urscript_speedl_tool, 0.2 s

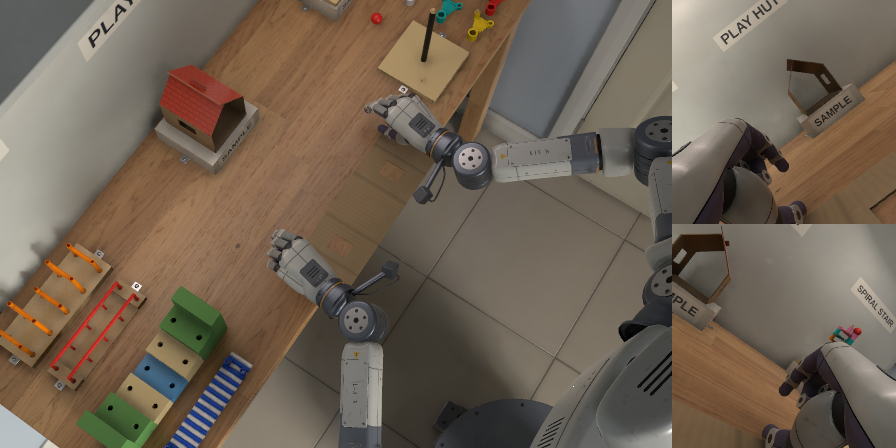R 91 1522 763, -50 74 45, -55 -68 49, 19, tips 15 23 124, 15 71 125, 6 43 74, -10 40 66, -21 39 60. L -80 1522 505, -48 74 47, 53 67 -52, 20, tips 16 -23 124, 15 -71 125, 6 -43 74, -10 -40 66, -21 -39 60. Base. Camera 1551, 1 94 34, 100 -1 0

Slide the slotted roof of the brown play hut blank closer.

speedl(in_tool([-0.004, -0.026, -0.028, 0.02, 0.00, 0.00]), a=5) # right
rq_move(194) # right
set_thumb([0.000, 0.000, 0.000]) # right
set_index([0.000, 0.000, 0.000]) # right
set_middle([0.000, 0.000, 0.000]) # right
set_ring([0.000, 0.000, 0.000]) # right
set_little([0.000, 0.000, 0.000]) # right
speedl(in_tool([0.010, 0.022, -0.023, 0.00, 0.00, 0.00]), a=5) # left
rq_move(195) # left
set_thumb([0.000, 0.000, 0.000]) # left
set_index([0.000, 0.000, 0.000]) # left
set_middle([0.000, 0.000, 0.000]) # left
set_ring([0.000, 0.000, 0.000]) # left
set_little([0.000, 0.000, 0.000]) # left
set_base([0.000, 0.000, 0.00])
